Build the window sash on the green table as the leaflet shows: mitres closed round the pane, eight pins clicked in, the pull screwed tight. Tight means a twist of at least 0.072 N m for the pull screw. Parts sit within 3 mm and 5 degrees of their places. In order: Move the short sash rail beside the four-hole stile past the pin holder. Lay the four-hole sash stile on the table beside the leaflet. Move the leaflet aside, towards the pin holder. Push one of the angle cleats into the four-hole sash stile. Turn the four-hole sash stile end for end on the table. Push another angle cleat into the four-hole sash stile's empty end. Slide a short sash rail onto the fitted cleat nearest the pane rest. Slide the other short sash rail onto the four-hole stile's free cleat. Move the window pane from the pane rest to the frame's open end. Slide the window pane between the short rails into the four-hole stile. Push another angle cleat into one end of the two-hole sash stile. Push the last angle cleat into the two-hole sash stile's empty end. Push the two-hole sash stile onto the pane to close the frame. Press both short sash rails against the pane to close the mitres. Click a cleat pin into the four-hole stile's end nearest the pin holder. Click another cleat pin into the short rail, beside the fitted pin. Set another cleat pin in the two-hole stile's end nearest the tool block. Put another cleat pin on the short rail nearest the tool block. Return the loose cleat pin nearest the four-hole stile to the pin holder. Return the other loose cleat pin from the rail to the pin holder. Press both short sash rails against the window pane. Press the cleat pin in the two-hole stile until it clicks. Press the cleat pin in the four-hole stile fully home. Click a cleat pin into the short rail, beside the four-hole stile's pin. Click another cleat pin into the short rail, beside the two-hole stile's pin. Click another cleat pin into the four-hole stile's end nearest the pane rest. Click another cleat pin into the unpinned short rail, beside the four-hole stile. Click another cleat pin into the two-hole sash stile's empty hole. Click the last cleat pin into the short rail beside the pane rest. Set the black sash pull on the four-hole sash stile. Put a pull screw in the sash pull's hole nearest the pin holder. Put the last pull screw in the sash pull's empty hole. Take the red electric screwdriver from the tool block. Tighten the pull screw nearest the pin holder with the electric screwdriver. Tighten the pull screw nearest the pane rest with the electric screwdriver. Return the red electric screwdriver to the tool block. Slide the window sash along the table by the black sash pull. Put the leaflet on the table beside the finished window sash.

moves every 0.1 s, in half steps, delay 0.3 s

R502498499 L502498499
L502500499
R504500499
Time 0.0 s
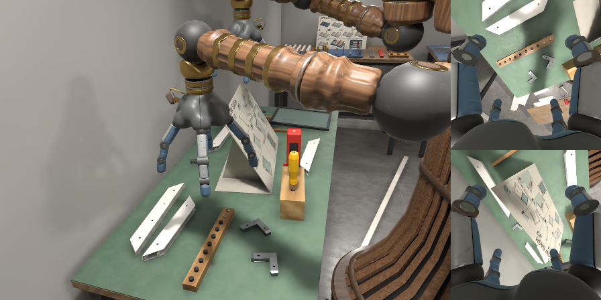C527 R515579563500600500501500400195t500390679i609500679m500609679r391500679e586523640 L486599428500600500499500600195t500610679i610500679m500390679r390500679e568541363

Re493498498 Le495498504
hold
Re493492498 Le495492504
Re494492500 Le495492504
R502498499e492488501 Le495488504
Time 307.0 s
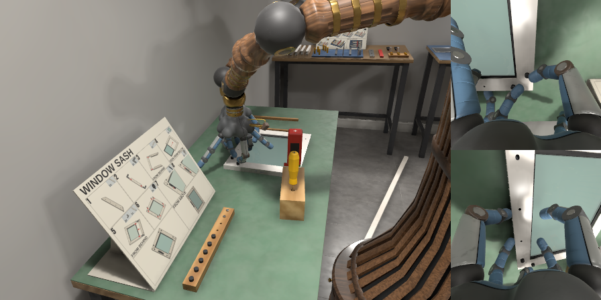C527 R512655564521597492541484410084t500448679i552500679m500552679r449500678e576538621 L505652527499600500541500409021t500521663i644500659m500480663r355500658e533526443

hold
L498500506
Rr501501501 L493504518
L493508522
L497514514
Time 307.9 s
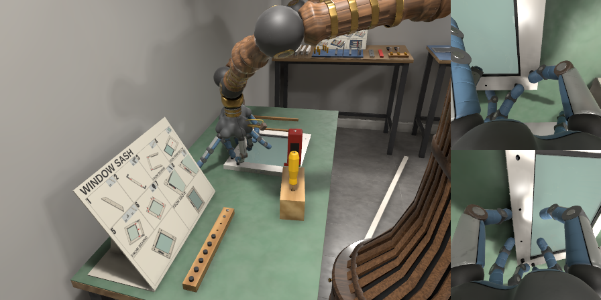C527 R512655564521597492541483410084t500448679i552500679m500552679r448500680e576538621 L503654531500600500541500409020t500520663i644500659m500480663r355500658e533528446

Rr501500499 L502516500
L502520500t500501502
Rt500501500r501501499 L502522500t500501504
L502520500500500500500t500502505m501498502
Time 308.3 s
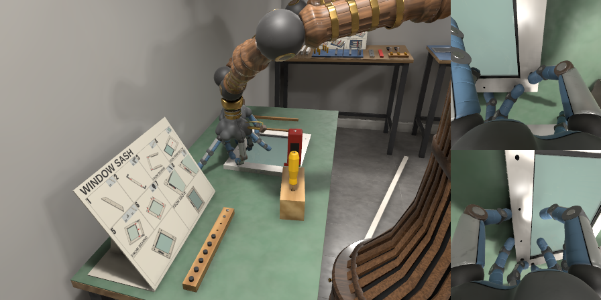C527 R512655564521597492541484410084t500448679i552500679m500552679r448500679e576538621 L503656531500600500542500409018t500519661i644500659m500481662r355500658e533530447

L502520500t500502506m501497502
Lt500503507m501497503
Lt500504507m501496503
Rt500501501r502502500 L502516502t500505508
L502508502m501496504e501504508
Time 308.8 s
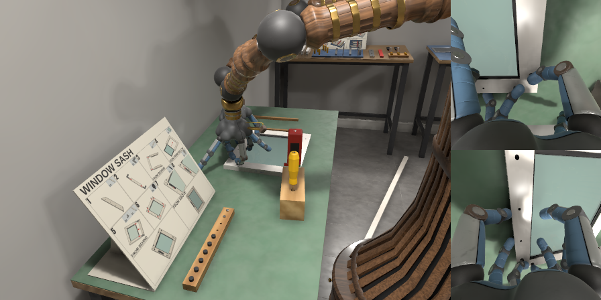C527 R512655564521597492541484410084t500448679i552500679m500552679r448500679e575539620 L503656531500600500542500409016t500517659i644500659m500482661r355500658e533531447

Rt500501500 L502506502t500506509
L502512502t500507508m501496503
L502518500
L504526500t500507507
L504528500m500497502
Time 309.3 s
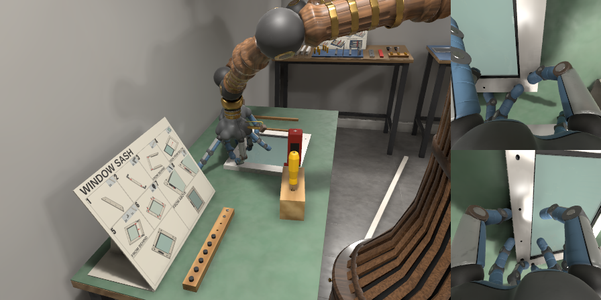C527 R512655564521597492541484410084t500448679i552500679m500552679r448500679e575539620 L503656531500600499542499409018t500518662i644500659m500480663r355500658e533530448

Lt500508508
Rr502501499
Rt500502499
Lt500509509
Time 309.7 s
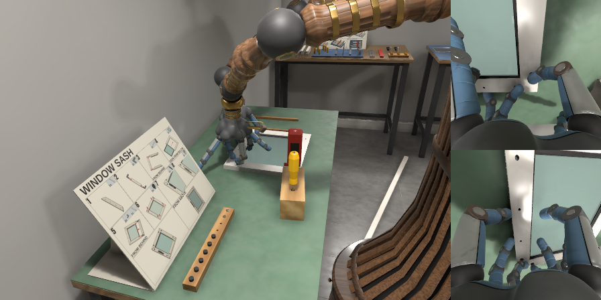C527 R512654564521597492541484410084t500448679i552500679m500552679r448500679e575539620 L503656531500600499542499409018t500518661i644500659m500480663r355500658e533530448

L504522498
L504512498
L504502498t500510510
L504494498t500510509
L504492498
Rr501500500 L506496496m500501499
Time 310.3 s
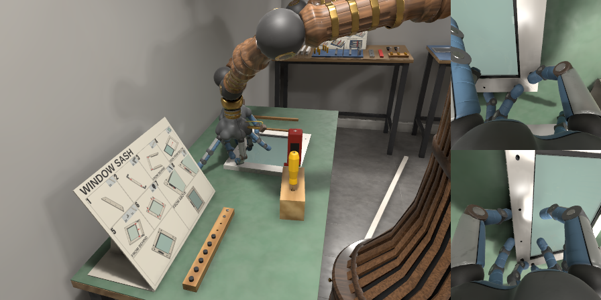C527 R512655564521597492541484410084t500449679i552500679m500552679r448500678e575539620 L503655531500600499542499409020t500519663i644500659m500480664r355500658e533530448

Lt500506503m500502498
Lt500504501
Lt500502500
Rt500500501 L505496492t500500499
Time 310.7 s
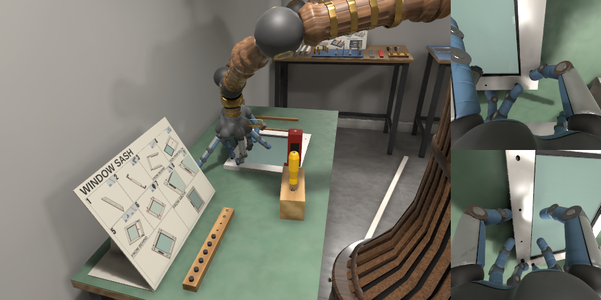C527 R512655564521597492541484410083t500449678i552500679m500552679r448500678e576538621 L503654531500600500542500409026t500524668i644500659m500478665r355500658e533529447

L513486477t500499499e499488484
Rr501500501 L512484475t500496497
Lt500495496
Rt500500499 L504498498
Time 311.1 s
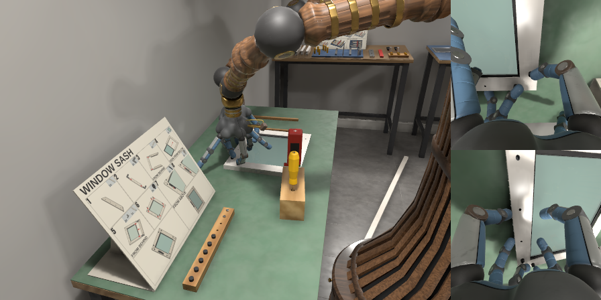C527 R512655564522597492541483410084t500449679i552500679m500552679r449500678e576538621 L504653530500600500542500409026t500525667i644500659m500479663r355500658e533529446

Rt500501499
Rr500501500
L504504500
Rr500501499 L504514496
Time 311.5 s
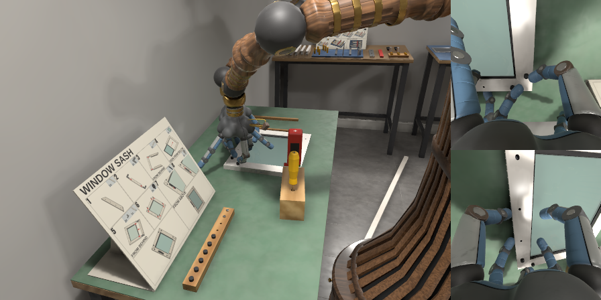C527 R512655564521597492541484410084t500448679i552500679m500552679r449499679e576538621 L505652527500600500542500409021t500520663i644500659m500479663r355500658e533526442

L504522496
L504522498
L502516498
Rr500501500
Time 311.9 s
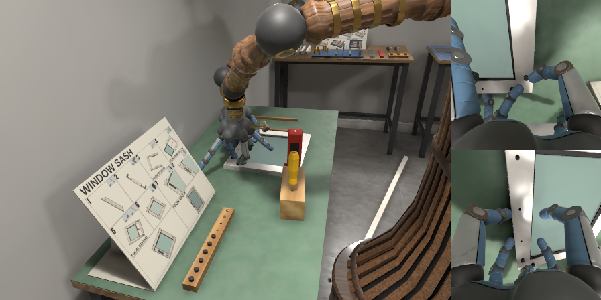C527 R512655564521597492541483410084t500448679i552500679m500552679r448500679e576538621 L505654527500600500542500409021t500520663i644500659m500479663r355500658e533527443

hold
L504502500m499500500
hold
Lt500494499m500505500
hold
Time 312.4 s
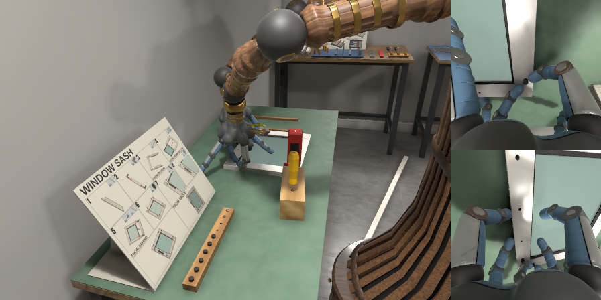C527 R512655564521597492541484410084t500448679i552500679m500552679r448500679e576538621 L505657527500600500542500409021t500520663i644500659m500480663r355500658e533530443

Lt500495500
Rr501501500 Lt500495501m500505500
Lt500501500m500505500
Lt500502500m500505500
Lt500499499i500500499m500502498r501500500
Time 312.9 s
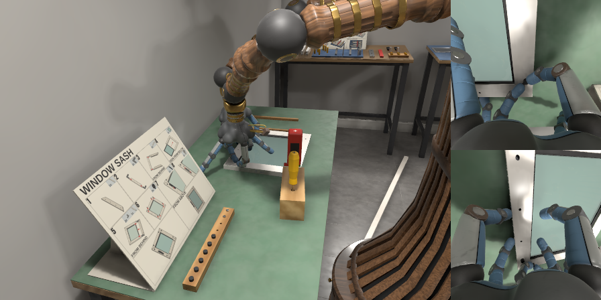C527 R512655564521597492541483410084t500448679i552500679m500552679r448500679e576538621 L505657527500600500542500409011t500515663i644500659m500484663r355500658e533530443

Lt500497499i499500501r502500502
L504496498i498500501m500500498r502500502
L502492500
L502488500i499500500r501500500
